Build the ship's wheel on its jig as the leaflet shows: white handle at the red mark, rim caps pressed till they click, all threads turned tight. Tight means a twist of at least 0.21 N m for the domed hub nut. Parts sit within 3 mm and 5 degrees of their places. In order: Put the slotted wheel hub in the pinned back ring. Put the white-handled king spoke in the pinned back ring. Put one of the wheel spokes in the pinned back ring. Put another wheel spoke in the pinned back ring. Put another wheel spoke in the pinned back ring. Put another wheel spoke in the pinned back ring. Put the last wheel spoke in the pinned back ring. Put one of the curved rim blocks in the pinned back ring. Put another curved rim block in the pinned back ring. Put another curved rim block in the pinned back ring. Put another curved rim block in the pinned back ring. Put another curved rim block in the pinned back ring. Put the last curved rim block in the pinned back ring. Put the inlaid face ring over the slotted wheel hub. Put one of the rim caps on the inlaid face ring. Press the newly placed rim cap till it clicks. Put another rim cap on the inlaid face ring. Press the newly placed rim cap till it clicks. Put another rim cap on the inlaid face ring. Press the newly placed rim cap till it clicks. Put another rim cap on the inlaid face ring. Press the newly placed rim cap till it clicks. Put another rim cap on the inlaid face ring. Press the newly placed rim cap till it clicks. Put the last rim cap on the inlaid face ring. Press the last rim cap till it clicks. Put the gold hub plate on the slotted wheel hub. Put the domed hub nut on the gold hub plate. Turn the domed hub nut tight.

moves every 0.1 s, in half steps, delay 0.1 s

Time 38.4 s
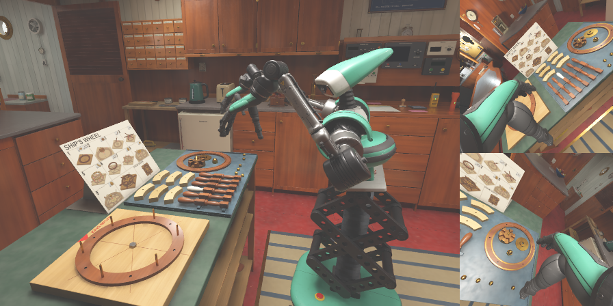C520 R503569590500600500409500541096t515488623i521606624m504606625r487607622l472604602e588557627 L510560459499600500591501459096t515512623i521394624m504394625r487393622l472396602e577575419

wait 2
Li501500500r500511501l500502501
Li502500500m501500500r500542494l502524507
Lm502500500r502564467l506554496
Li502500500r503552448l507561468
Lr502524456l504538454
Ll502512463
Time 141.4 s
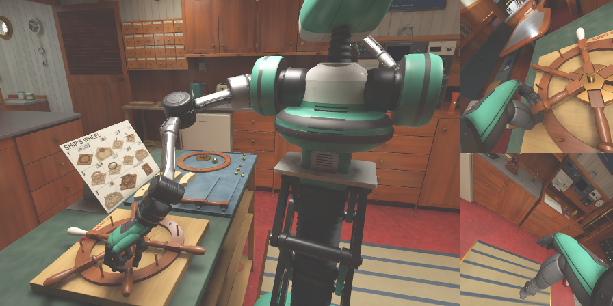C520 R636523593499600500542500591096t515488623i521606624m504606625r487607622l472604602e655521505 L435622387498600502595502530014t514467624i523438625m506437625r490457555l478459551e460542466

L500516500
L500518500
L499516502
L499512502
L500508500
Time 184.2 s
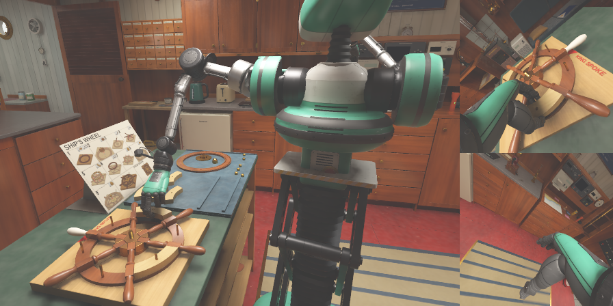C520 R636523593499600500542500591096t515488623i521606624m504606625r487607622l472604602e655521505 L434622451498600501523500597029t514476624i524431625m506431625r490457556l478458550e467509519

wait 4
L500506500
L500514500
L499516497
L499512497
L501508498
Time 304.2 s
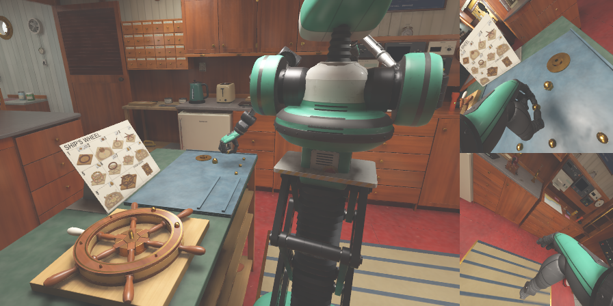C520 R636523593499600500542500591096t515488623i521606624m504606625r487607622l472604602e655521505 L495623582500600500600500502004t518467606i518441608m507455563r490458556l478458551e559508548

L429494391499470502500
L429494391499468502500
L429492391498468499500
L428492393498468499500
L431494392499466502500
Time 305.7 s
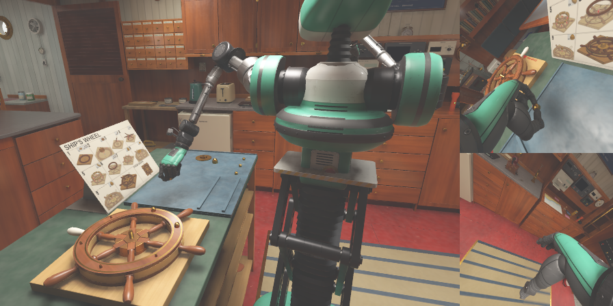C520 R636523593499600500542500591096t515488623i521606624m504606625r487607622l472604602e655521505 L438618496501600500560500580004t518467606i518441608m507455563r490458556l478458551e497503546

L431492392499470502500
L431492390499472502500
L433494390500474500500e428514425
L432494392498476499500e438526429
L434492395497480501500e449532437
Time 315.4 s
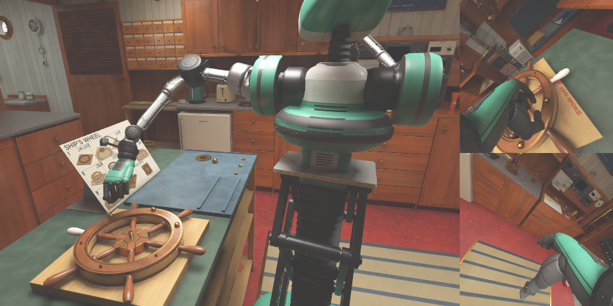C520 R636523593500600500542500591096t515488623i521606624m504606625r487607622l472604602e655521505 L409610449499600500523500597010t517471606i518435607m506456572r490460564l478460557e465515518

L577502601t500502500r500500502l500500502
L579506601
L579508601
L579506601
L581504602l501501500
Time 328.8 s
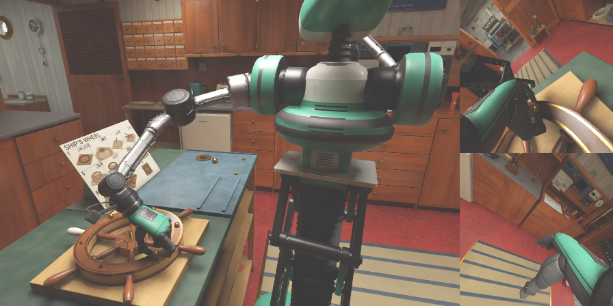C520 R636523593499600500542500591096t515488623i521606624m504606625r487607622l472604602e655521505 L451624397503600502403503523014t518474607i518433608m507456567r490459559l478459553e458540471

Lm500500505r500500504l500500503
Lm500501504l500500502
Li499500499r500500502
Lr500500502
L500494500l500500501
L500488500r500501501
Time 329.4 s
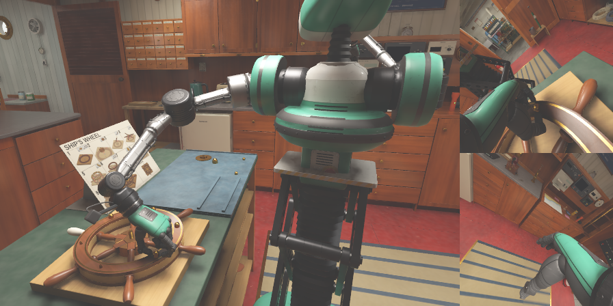C520 R636523593499600500542500591096t515488623i521606624m504606625r487607622l472604602e655521505 L450624397503600502403503523014t518474606i517433607m507456574r490459565l478460558e458540471

L500482500499500502500r500501501
L500476500496500505500
L498478499496500505500l501501501
hold
L501498498499500502500
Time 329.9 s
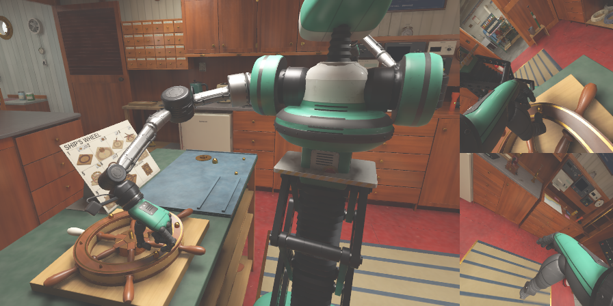C520 R636523593499600500542500591096t515488623i521606624m504606625r487607622l472604602e655521505 L450620397501600500403501523014t518474606i517433607m507456574r490460566l478460559e457538474

hold
hold
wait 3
L499500502t500495500i501504500
L499500502501500498500
Li501504500
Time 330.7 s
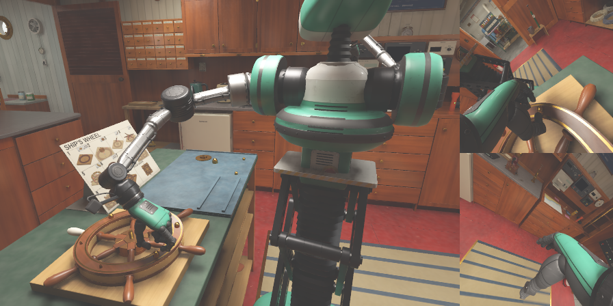C520 R636523593499600500542500591096t515488623i521606624m504606625r487607622l472604602e655521505 L450620396500600500403500523013t518473606i517433607m507456574r490460566l479461560e457538474

Li500504500
L500500500t500499500i500504500
Lt500499500i500504500
L500502500t500497500i501504500
Lt500497500i501504500
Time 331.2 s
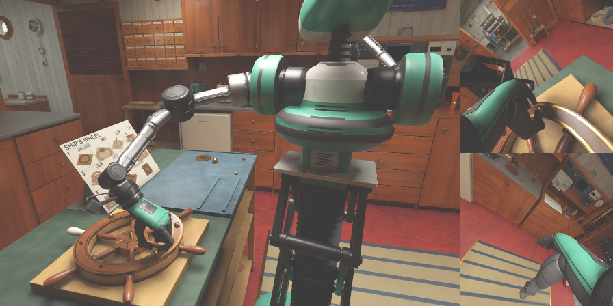C520 R636523593499600500542500591096t515488623i521606624m504606625r487607622l472604602e655521505 L450620397501600500403501523005t518468606i518440607m507456574r490460566l479461560e457538474

L500508500t500496500i500504500
L500514500i500504500
L500520500t500497500i500504500
L500524500i500504501
L499530502502500501500t500497500
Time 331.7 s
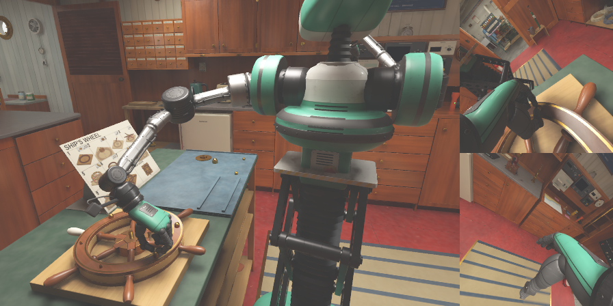C520 R636523593499600500542500591096t515488623i521606624m504606625r487607622l472604602e655521505 L450621396501600500403501523000t517464606i519445607m507456574r490460566l479461560e458539473

L499534502t500496501
L497536501
L497538501
hold
Lt500498501
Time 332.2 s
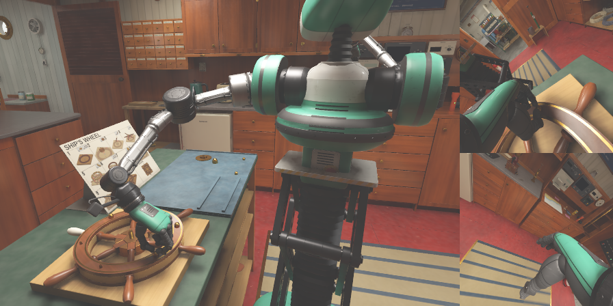C520 R637523594499600500542501591096t515488623i521606624m504606625r487607622l472604602e655521505 L450622396500600499403500524000t517465605i519446606m507456574r490460566l479461560e458539472

L497526501t500501501
L497516501i500499502
L497514501t501494498i501504498m499500499r500500498l500500499
Lt502487494i502510495m500500497r500500497l500500497
Lt503483491i503514492l501500497
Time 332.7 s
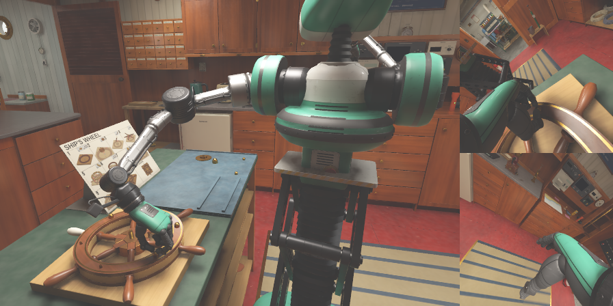C520 R637523593499600500542500591096t515488623i521606624m504606625r487607622l472604602e655521505 L450622396500600500403500523000t517465605i519446606m507456574r490460566l479461559e458539473

Lt503485493m500500497r500500497
L499506502i502510495m500500498l501500498
L499482504t502493497i501504498m500500499r500500499l500500499
L501456509t501503501i499493502m500500502r500500502l500500502
L510436534500504500500t500511503i497484503l500500503
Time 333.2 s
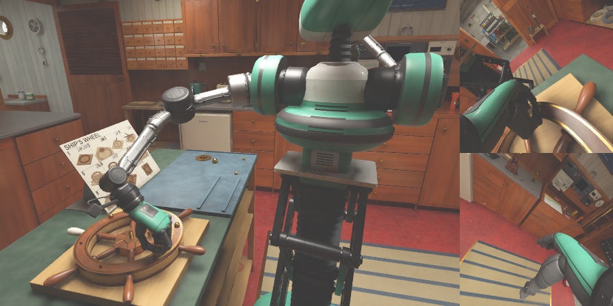C520 R636523593499600500542500591096t515488623i521606624m504606625r487607622l472604602e655521505 L450621397500600500403500523000t517460604i520450605m507456570r490460562l479461556e457538473

L522438564500508500500t500512503i497484503m500500504l500500503
L532462594500512500500t499510503r500500502
L539488610501514498500t500505500l500500501
L539502616501518498500t500502500l500500501
L541506617501520498500
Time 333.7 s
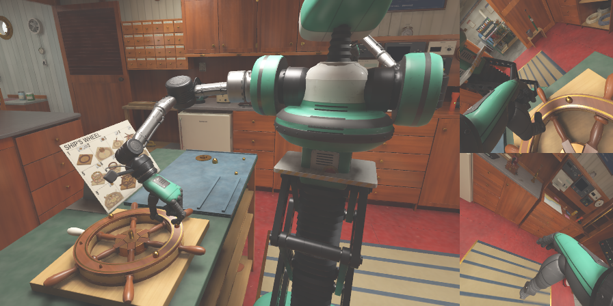C520 R636523593499600500542500591096t515488623i521606624m504606625r487607622l472604602e655521505 L457610415500600500405500531013t517473607i517433608m507457574r490460565l479461559e457531498

L540506618501520498500e551476618
L541504617500522500500e564476613
L541504617500524500500e573474610
L542504617501524498500e585470602
L541506617501524498500e594466590
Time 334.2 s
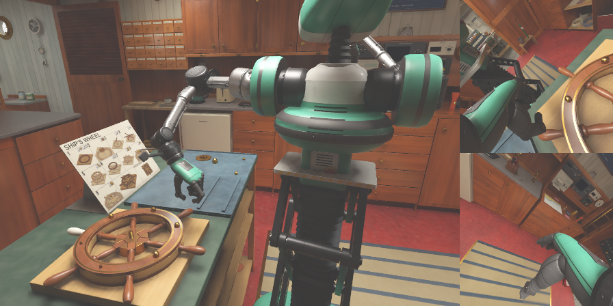C520 R636523593499600500542500591096t515488623i521606624m504606625r487607622l472604602e655521505 L467611446500600500413500550014t518473606i517433608m507456574r490460566l479461560e472524530

L541506617501526498500e603462578
L541506617503528499500e613460569
L541504617502528501500
L541506617500526500500
L541504617501526498500
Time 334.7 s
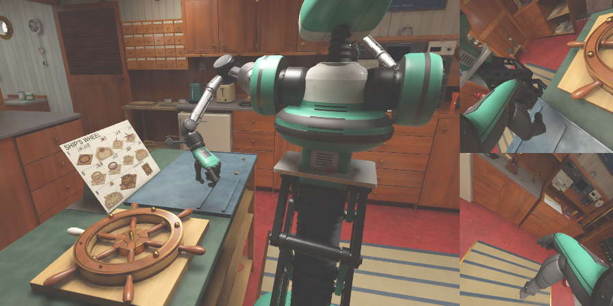C520 R636523593499600500542500591096t515488623i521606624m504606625r487607622l472604602e655521505 L479612477500600500428500570014t518473606i517433608m507456574r490460566l479461560e501514550

L541506617501528498500
L541506617501526498500
L541506617501526498500
L541506617503526499500
L541506615502524501500
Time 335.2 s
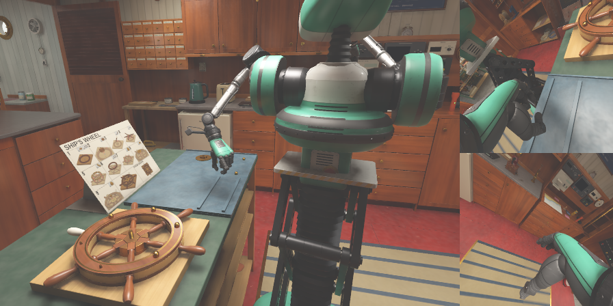C520 R636523593499600500542500591096t515488623i521606624m504606625r487607622l472604602e655521505 L490613508500600499447501585014t518473606i517433608m507456574r490460566l479461560e531506554

L541506617500522500500
L539506616501522498500
L539506614501520498500
L537512609501518498500
L534520599503516499500
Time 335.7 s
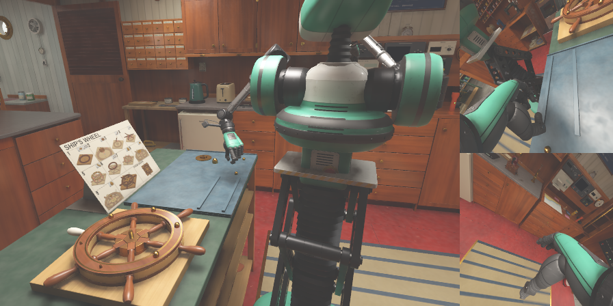C520 R636523593499600500542500591096t515488623i521606624m504606625r487607622l472604602e655521505 L501615539500600499466501594014t518473606i517433608m507456574r490460566l479461560e549506552

L525538574503512499500
L514554546502510501500
L507558522
L502550507
L498530499503502499500
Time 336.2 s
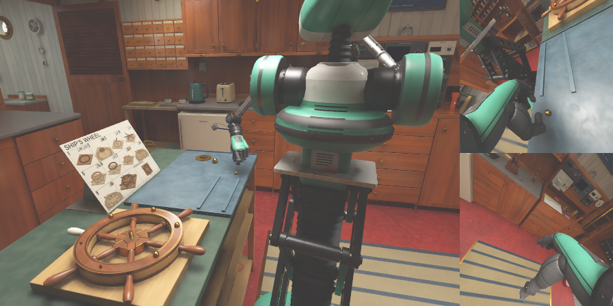C520 R636523593499600500542500591096t515488623i521606624m504606625r487607622l472604602e655521505 L507626556500600499477501597014t518473606i517433608m507456574r490460566l479461560e551517553

hold
L500498500
L500498500500500500500
hold
hold
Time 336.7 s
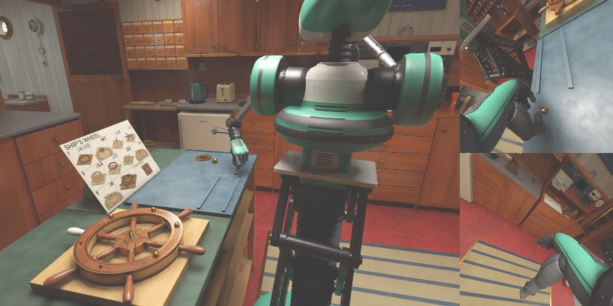C520 R636523593499600500542500591096t515488623i521606624m504606625r487607622l472604602e655521505 L507630556500600500478500597014t518473606i517433608m507456574r490460566l479461560e550519554

hold
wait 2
L502508501
L502518501
L502528501
L501532498
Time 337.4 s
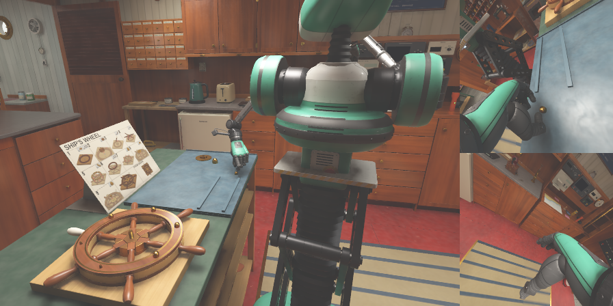C520 R636523593499600500542500591096t515488623i521606624m504606625r487607622l472604602e655521505 L507632556500600500478500597014t518473606i517433608m507456574r490460566l479461560e549521554

L500530500
L498524499
L500516500
L501510498
hold
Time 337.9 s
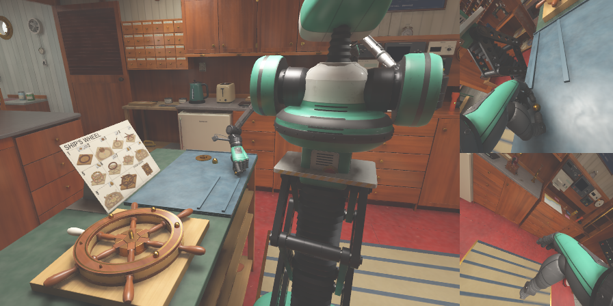C520 R636523593499600500542500591096t515488623i521606624m504606625r487607622l472604602e655521505 L507639556500600500478500597014t518473606i517433608m507456574r490460566l479461560e548526555

hold
hold
Lt500495500i501505500
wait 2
Lt500498500i500505500
Li500505500
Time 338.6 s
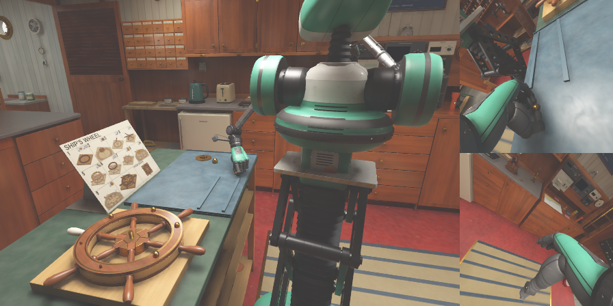C520 R636523593499600500542500591096t515488623i521606624m504606625r487607622l472604602e655521505 L507639556501600500478500597007t518469607i518437608m507456574r490460566l479461560e548527555

Lt500498500i500505500
Lt500501499i500500499
Lt500498498i500502498m500500499r500499499l500500499
Lt501495497i501504497m500500497r500500497l501500497
Li501505498
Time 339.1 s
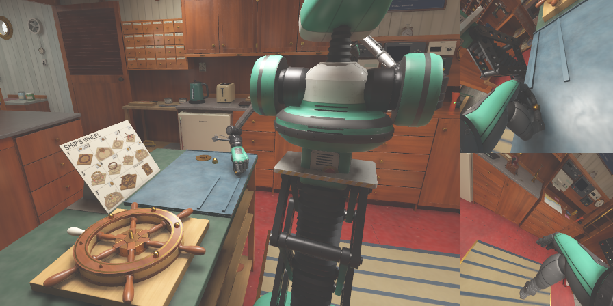C520 R636523593499600500542500591096t515488623i521606624m504606625r487607622l472604602e655521505 L507639556501600500478500597005t517469606i518440607m507456574r490460566l479461560e548527555

Lt501494498i501506498m500500497r500500497
Lm500500497r500500497l501500497
Li501507497m500500497
Li501507497m500500497r499500497
Lm500500497r499500497l500500498
